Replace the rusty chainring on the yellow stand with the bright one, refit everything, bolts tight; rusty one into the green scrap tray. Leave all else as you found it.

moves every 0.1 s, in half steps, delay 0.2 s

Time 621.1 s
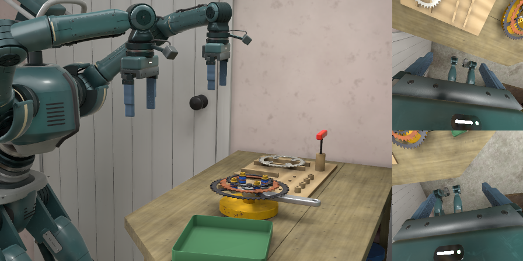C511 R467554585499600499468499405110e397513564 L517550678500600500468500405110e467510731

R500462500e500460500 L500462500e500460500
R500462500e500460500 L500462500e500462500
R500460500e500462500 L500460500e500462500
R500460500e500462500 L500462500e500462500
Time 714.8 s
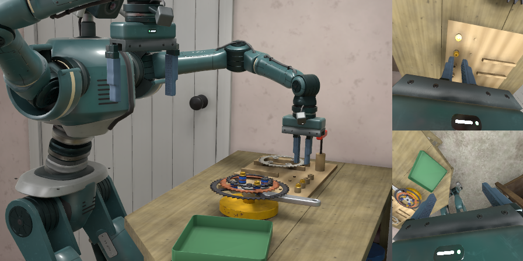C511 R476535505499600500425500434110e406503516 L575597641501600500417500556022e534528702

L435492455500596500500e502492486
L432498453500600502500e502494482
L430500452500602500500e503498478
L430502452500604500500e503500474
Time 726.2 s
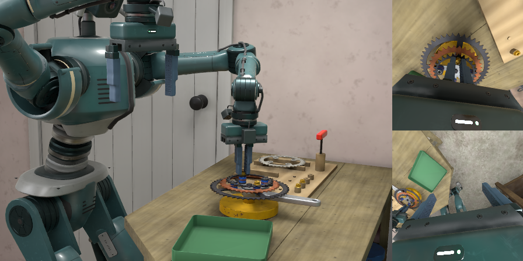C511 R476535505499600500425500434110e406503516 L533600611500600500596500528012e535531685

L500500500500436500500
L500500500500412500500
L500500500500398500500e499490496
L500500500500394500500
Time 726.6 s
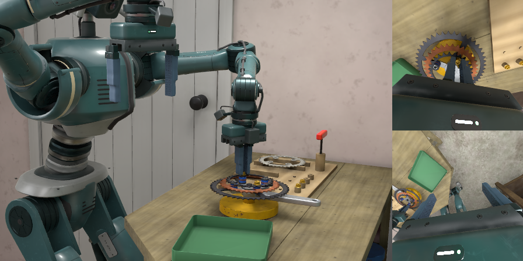C511 R476535505499600500425500434110e406503516 L533600611500600500580500560012e535530684

L500500500500392500500
L500500500500392500500
L500500500500392500500e499492496
L500500500500392500500
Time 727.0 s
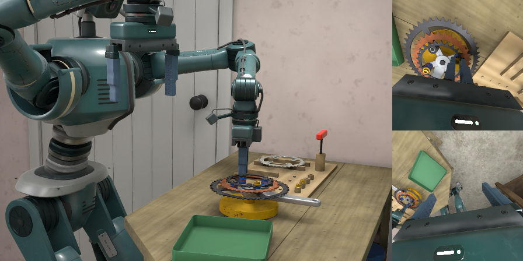C511 R476535505499600500425500434110e406503516 L533600611500600500502500600012e535529684

L500500500500392500500e498490498
L500500500500392500500
L500500500500392500500e498490498
L500500500500392500500
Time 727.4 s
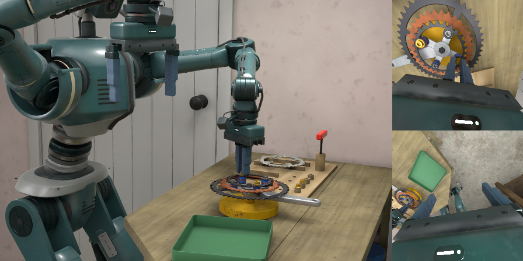C511 R476535505499600500425500434110e406503516 L533600611500600500428500570012e535527684

L500500500500392500500
L500500500500394500500e497488494
L500500500500394500500
L500500500500392500500
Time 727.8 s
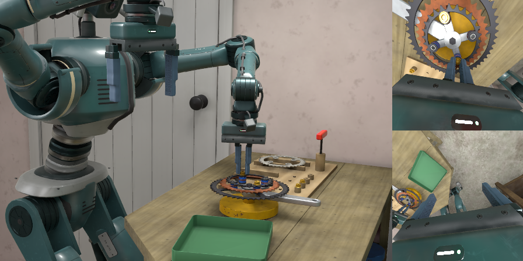C511 R476535505499600500425500434110e406503516 L532600611500600500400500495012e534525683

L500500500500392500500e498490498
L500500500500392500500
L500500500500392500500e497486496
L500502500500392500500
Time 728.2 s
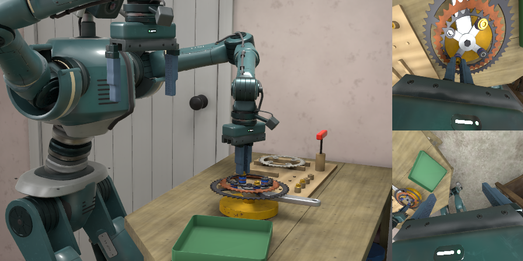C511 R476535505499600500425500433110e406503516 L532600611500600500428500431012e534523683

L500502500500392500500
L500502500500392500500e497486496
L500502500500392500500
L500502500500392500500
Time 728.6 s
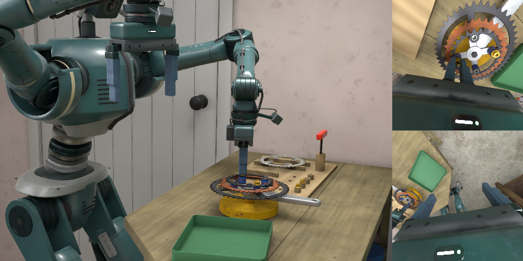C511 R476535505499600500425500434110e406503516 L532600611500600500511500401012e533520682

L500502500500394500500e495484493
L500502500500402500500
L500502500500426500500
L500502502500450500510
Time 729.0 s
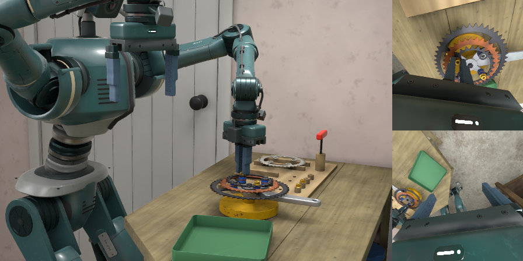C511 R476535505499600500425500434110e406503516 L532599611500600500578500438012e532516680

L500502502500474500508
hold
hold
L500498498500504500500
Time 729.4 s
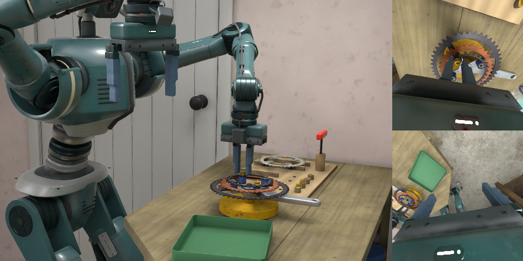C511 R476535505499600500425500434110e406503516 L532600611500600500591500458020e532516680

L500498498500518500500
L500500500500536500500e500502500
L500500500500564500500
L500500500500590500500
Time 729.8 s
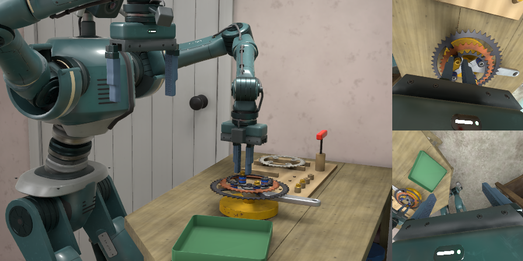C511 R476535505499600500425500434110e406503516 L532600611500600500586500450020e532516680

L502500500500602500500e503512504
L500500500500606500500
L500500500500608500500
L500500500500608500500e504510503
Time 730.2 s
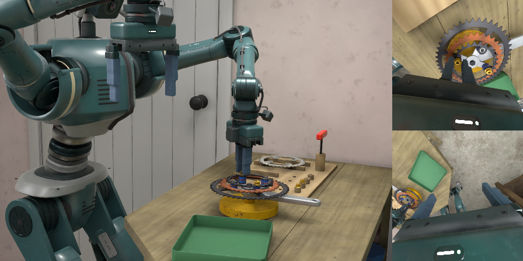C511 R476535505499600500425500434110e406503516 L533600611500600500526500403020e533519681

L500500500500608500500
L500500500500608500500
L500502500500606500500e502510502
L500500500500606500500
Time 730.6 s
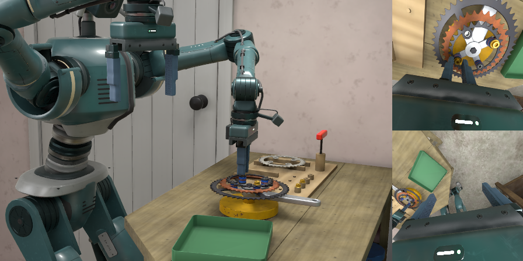C511 R476535505500600500425500434110e406503516 L532600611500600500456500410020e534521682

L500500500500608500500
L500500500500608500500e502508500
L500500500500608500500
L500500500500608500500
